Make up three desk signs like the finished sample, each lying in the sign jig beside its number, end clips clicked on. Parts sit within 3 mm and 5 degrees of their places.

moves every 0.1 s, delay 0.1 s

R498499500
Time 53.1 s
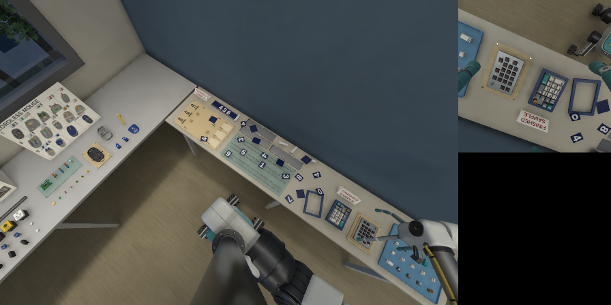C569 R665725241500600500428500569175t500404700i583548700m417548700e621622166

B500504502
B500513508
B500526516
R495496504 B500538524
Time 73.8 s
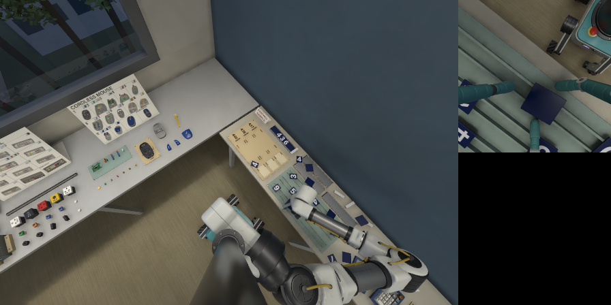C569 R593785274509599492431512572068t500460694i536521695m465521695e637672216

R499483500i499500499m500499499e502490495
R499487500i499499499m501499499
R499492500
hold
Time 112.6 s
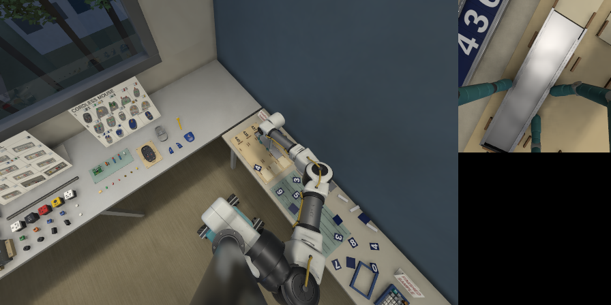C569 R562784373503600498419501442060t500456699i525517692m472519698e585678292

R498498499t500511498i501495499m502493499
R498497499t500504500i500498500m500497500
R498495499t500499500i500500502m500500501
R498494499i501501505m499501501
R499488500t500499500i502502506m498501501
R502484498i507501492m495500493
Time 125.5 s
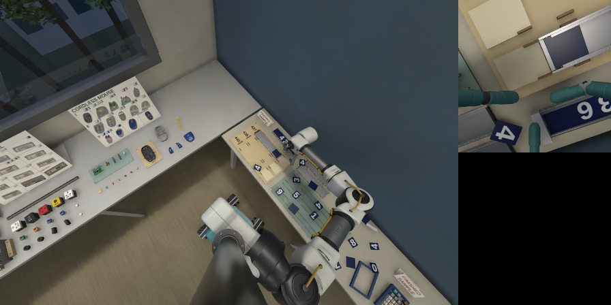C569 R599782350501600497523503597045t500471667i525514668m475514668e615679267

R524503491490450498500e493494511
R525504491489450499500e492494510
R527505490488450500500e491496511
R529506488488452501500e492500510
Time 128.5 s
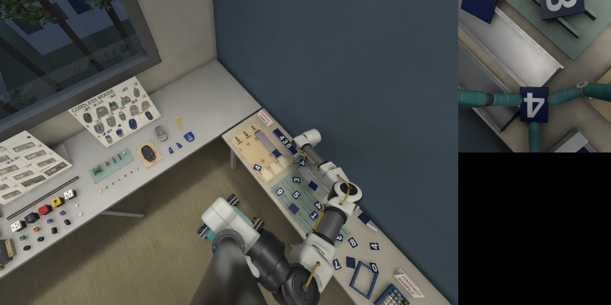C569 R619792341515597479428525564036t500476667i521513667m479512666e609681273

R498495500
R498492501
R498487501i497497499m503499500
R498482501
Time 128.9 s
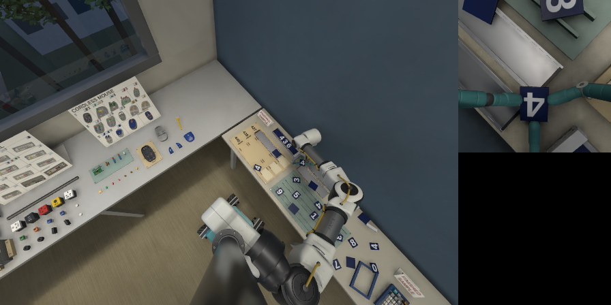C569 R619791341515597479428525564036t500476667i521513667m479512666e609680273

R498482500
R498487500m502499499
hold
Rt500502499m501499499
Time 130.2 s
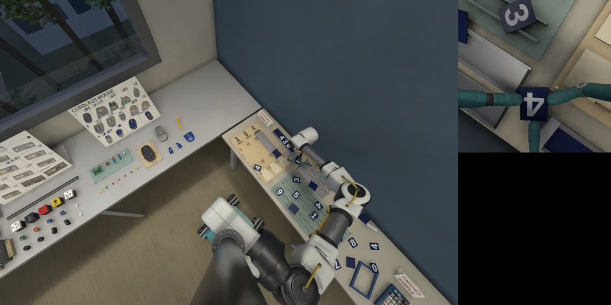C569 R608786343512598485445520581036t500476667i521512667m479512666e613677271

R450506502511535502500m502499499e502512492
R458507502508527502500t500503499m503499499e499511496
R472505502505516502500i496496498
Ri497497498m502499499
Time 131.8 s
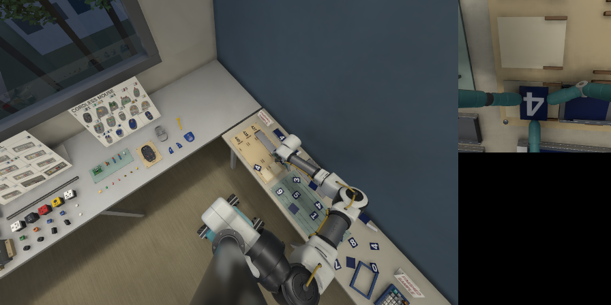C569 R588790345513599500488502599036t500475667i521512667m480512667e613682268

R498500500498500503500t500501500i499499500m500499500
Rt500501500i500500501m500499500
Rt500499500i501500500m499501500
Rt500498500i502501500m498502500
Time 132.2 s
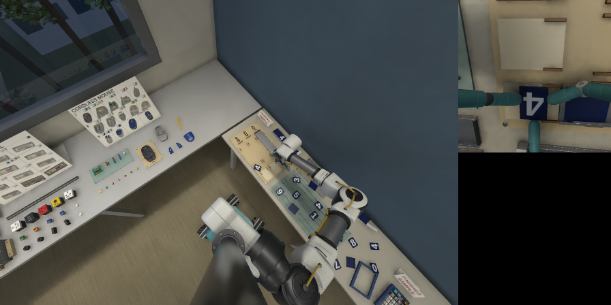C569 R588790345511599498488503599036t500475667i521512667m479511667e613682268

Rt500497500i503501500
Rt500497500i503502500m497502500
Ri503502500m498501500
hold
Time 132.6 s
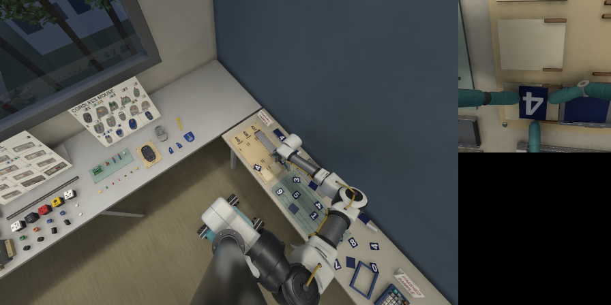C569 R588790345511599498488503599042t500472667i523513667m477513667e613682268

R499498500i502501501
R499497500i502501501
R501496500503500501500
R505496502509500505500i501500500
R509496503514499508500i499500500m499501500
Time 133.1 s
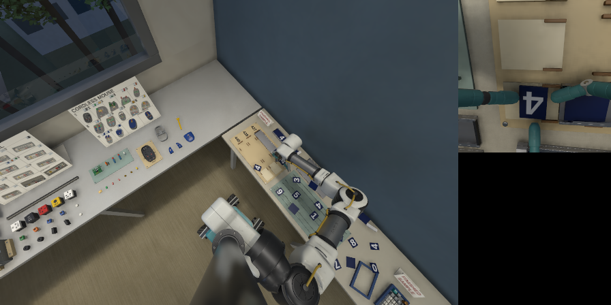C569 R588790345510599498488503599045t500471667i526515667m476514667e613682268

R511497503518499511500
R507497507516499509500e520504467
R499498512511500506500
R491498518
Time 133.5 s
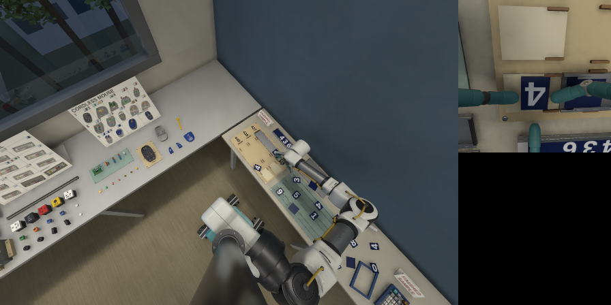C569 R591789347501599515488486598045t500471667i525515667m475515667e621684257

R487499519
R489500516
R492499509
R496499504500500500500
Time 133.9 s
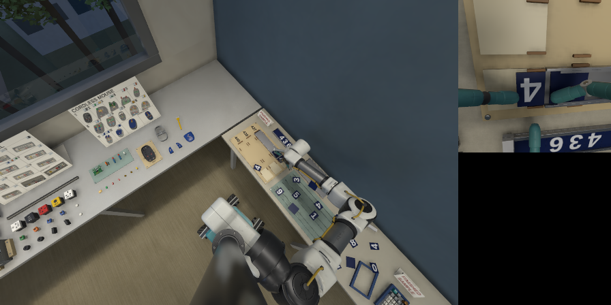C569 R587789354498598519488481597045t500471667i525515667m475515667e618685260

R498499501
hold
hold
R505499491
R512499482
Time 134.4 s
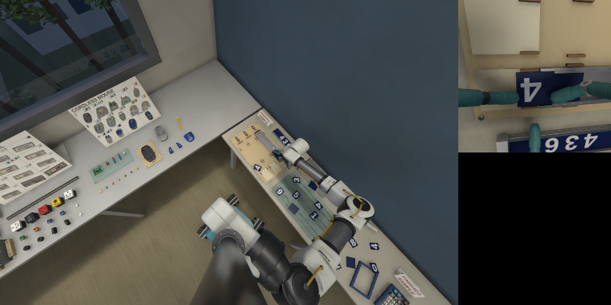C569 R587789354498598519488481597045t500471667i525515667m475515667e618685260

R518499474
R519498472
R511493477e514492479
R502489484
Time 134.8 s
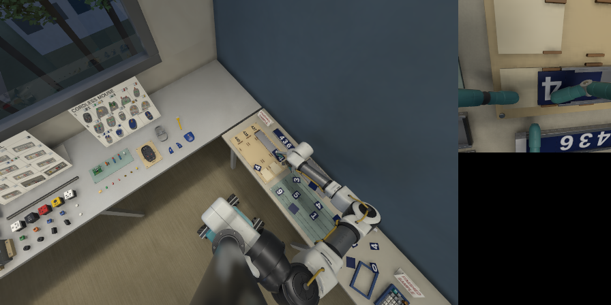C569 R592789348498598519488481597045t500471667i525515667m475515667e622684253

R497489492
hold
hold
hold
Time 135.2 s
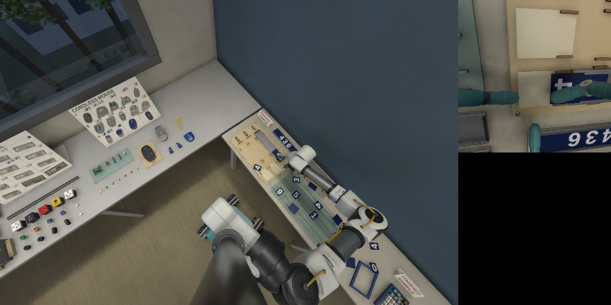C569 R593787344498598519488481597045t500471667i525515667m475515667e625682250

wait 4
R499498500
hold
hold
hold
R485497516494499500500
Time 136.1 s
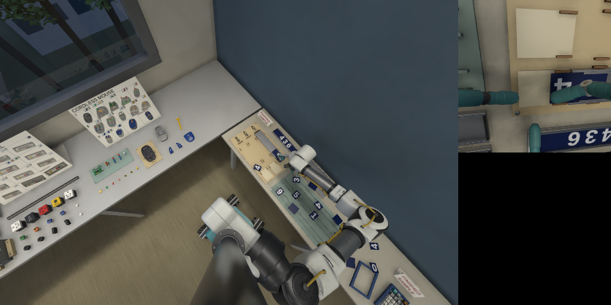C569 R593787344498598519488481597045t500471667i525515667m475515667e625682250

R473496529490498499500
R472495530490498499500
R481497519
R492498506497500499500
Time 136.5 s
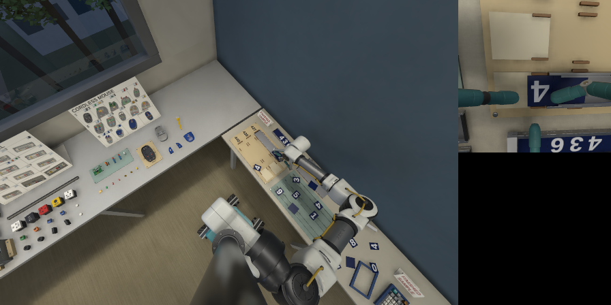C569 R586786351498599511486489598045t500471667i525515667m475515667e618682261

hold
hold
hold
hold
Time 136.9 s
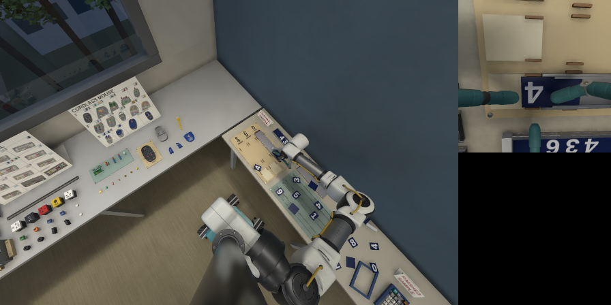C569 R586786351499600509486491599045t500471667i525515667m475515667e617681264

R494504497497501499500
R491509495493501499500
R490513495
R494512497
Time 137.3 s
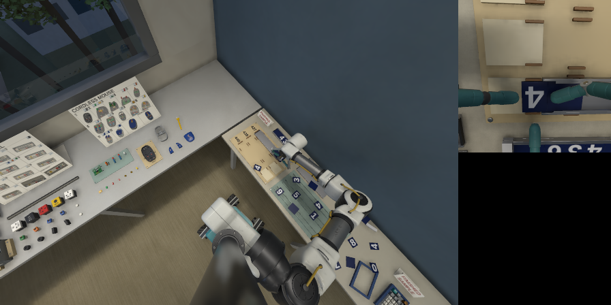C569 R584788350499600505487495599045t500471667i525515667m475515667e615682265

R497509498
R499505499
hold
Rm500500501
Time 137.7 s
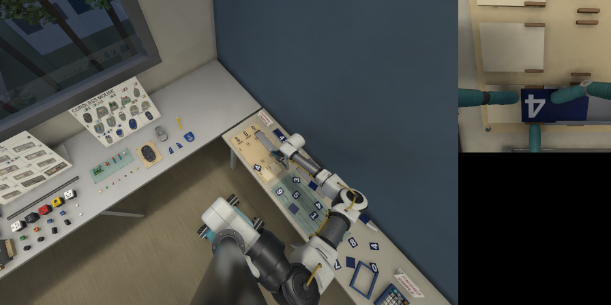C569 R584791349500600503487497599045t500471667i525515667m475515667e613684267

Rt500502501i498499501m502499501
Rt500504501i496498501m504498501
Rt500505500i496497500
Rt500505500i496497500m504497501
Rt500505500i500499500m504497501
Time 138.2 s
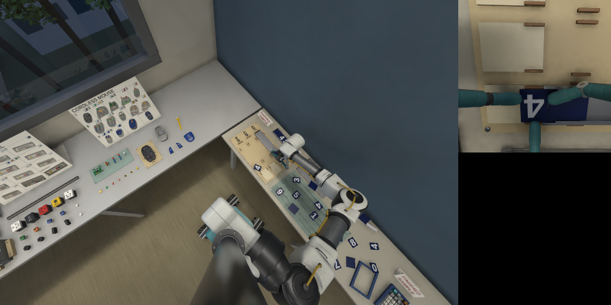C569 R584791349500600503487497599037t500475668i522513668m479513667e613684267

Rt500501499i499499499m500499500
Rt500503498i496496498m501499499
Rt500504497i494495497m503499498
hold
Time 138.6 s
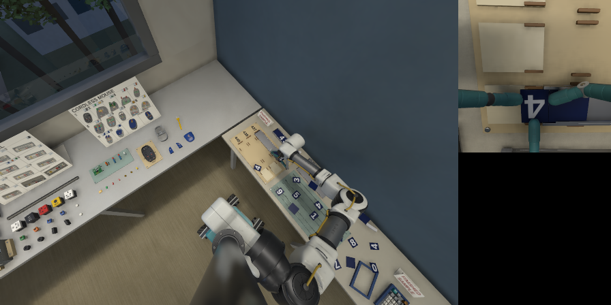C569 R584791349500600503487497599034t500476667i522514667m482510666e613684267

hold
hold
R499498500
R499497500
R499494500
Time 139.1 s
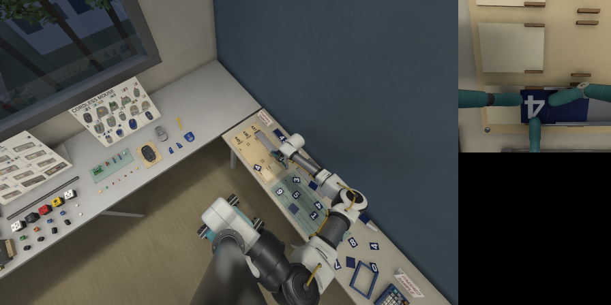C569 R584791349500600503487497599032t500477667i521514667m484510666e613684267

R499490500
R499484500e504489501
R499481500t500504499i496496499m501499500
R499484500t500503500i498499500m502498500
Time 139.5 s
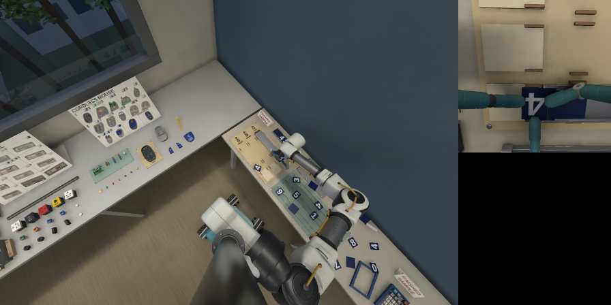C569 R583788349500600503487497599026t500480665i517510665m484510666e614683267

Rt500499502i501501502m499501502
hold
Ri502501502
hold
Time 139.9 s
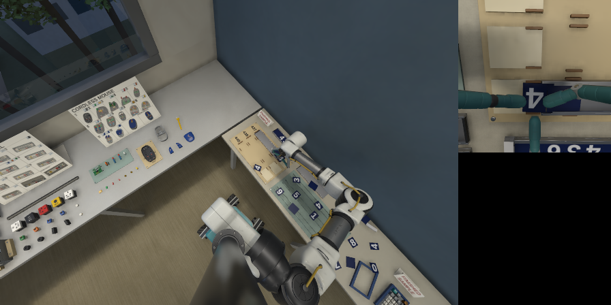C569 R584785349500600503487497599026t500480667i517510667m484510667e615680267

Rm499500500
hold
Rt500498500i502501500m497501500
Rt500492500i507504500m493504500
Rt500491500i508504500m492504500
Rm495503500
hold
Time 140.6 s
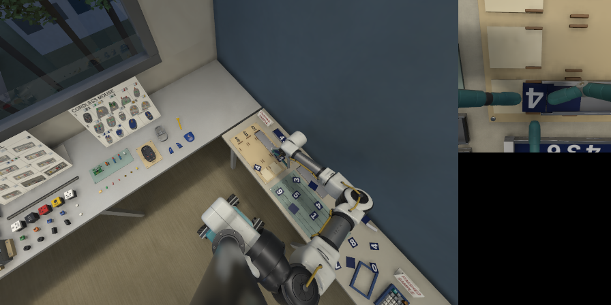C569 R584785349500600503487497599041t500473667i523513668m476514668e615680267

hold
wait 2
R498499499500509501500
R497499499499520502500
R497500498499532503500
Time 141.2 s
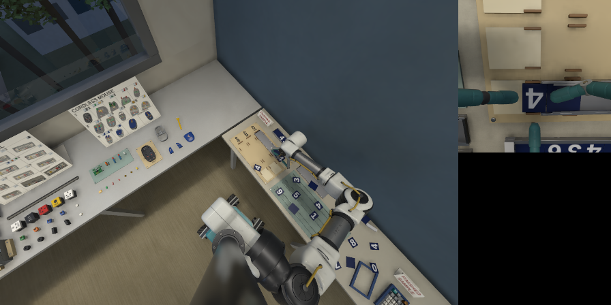C569 R583785349499600503491497600046t500470667i526514668m475515668e615680267

R496500498498540503500
R496500498497544503500e499508497
R496500497497546503500e499508498
R496500498497546503500e499508497
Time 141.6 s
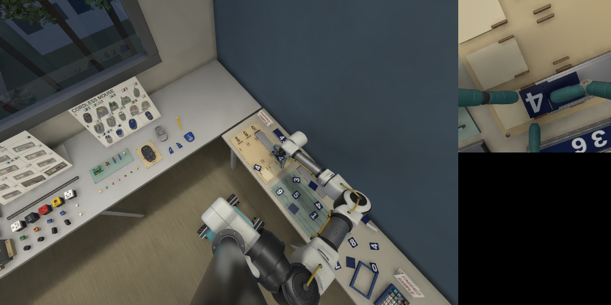C569 R582785349497600501534500594046t500470667i526514668m475515668e615683266

R496500498497546503500e499509496
R497501498497540503500
R497501498497532502500
R497501499498519501500
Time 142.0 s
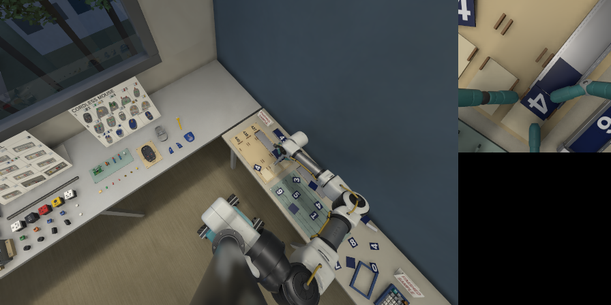C569 R581785348493600500577505564046t500470667i526514668m475515668e615686264

R498500499
R498499500500503500500
R499499500500501500500
hold
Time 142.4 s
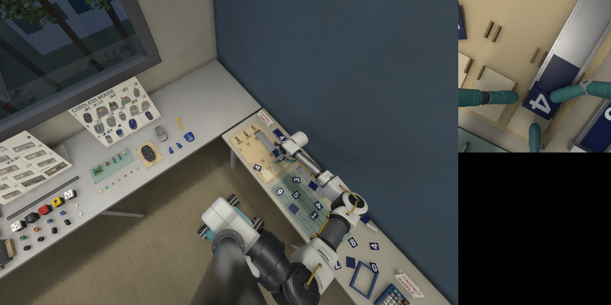C569 R581786348493600500582506557046t500470667i526514668m475515668e614687264

hold
R497505500
R497510500499500499500
R496513500
R497511500
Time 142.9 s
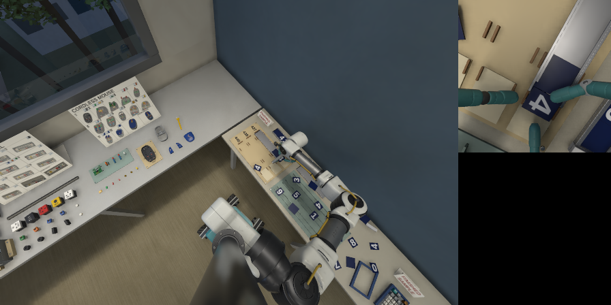C569 R581787348493600500582506557046t500470667i526514668m475515668e614688264

R498507500
R499504500t500502500i497499500m503498500
R499502500t500505500i495498500m504497500
R499502500i495498500m504497500
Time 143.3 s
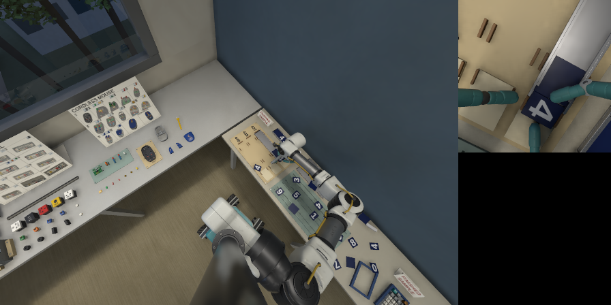C569 R580790348494600499582506557042t500472667i524514668m476514668e612689265

Rt500505500i499500500m501500500
Rt500501500i498499499m503500499
Rt500502498i495497498m506498497
hold
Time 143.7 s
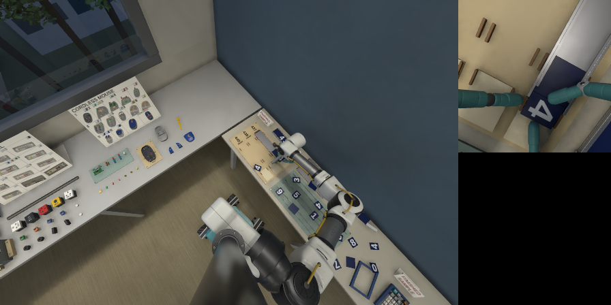C569 R581791348494600499582506557037t500477667i523513667m477512668e612689265

R498499499i494498498
R498497499
R498494499
R499490500
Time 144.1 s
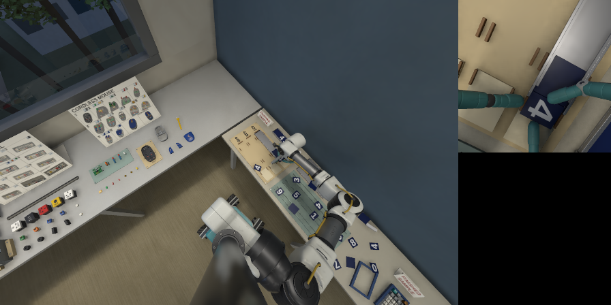C569 R581791348494600499582506557036t500478665i523512667m477512667e612689265

R500484501t500502500i497498500m503498500
R500481501t500500502i501500502m499500502
R499484500t500500501i500500501m500500501
Rt500499502i502501502m498501502
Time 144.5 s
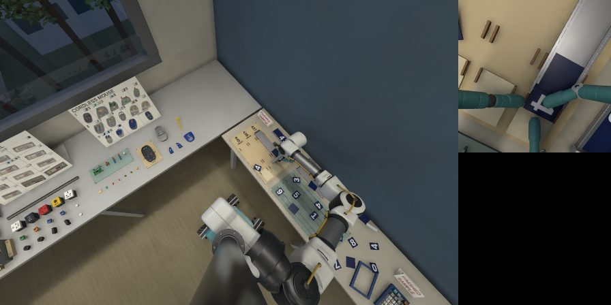C569 R581787348494600499582506557027t500479666i516509666m483509666e613688265

Rt500500501m499501501
R499498500
hold
hold
hold
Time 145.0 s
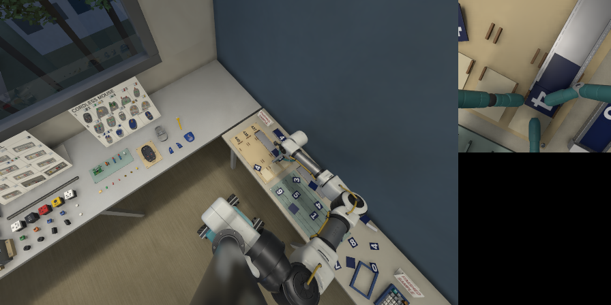C569 R581785348494600499582506557030t500479668i518510668m482511668e614687265

Rt500498500i503502500m498501500
Rt500492500i507504500m493504500
hold
hold
hold
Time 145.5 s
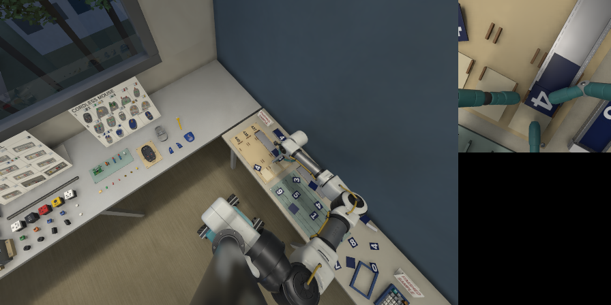C569 R581785348494600499582506557043t500472668i524514668m476514668e614687265

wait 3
R501501504503498498500e501497501
R504502507505496496500
R504502507
hold
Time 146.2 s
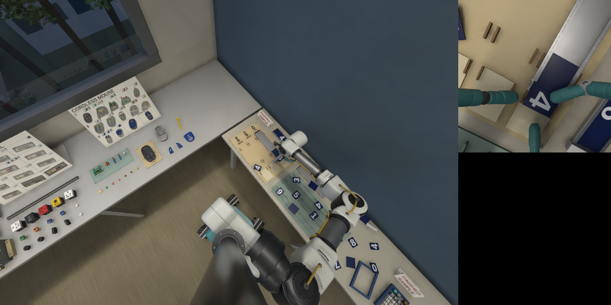C569 R581785349495600501581503559046t500471668i525514668m475515668e614686265

hold
hold
hold
R499505501501500499500
R500511502
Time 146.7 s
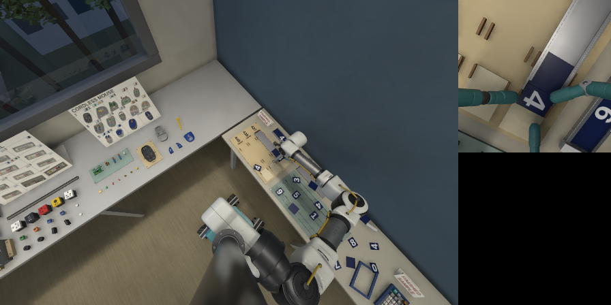C569 R582785350497600503580500560046t500471668i525514668m475515668e614686265

R499514501
R499513501
R498509500
hold
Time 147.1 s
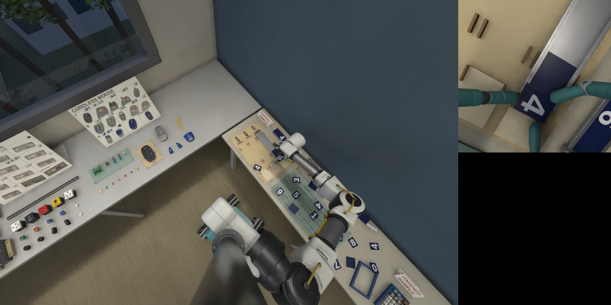C569 R582790350498600504580500560046t500471668i525514668m475515668e613688265

R499502500
hold
Rt500505500i496498500m504497500
hold
Rt500505500i496498500m505498500
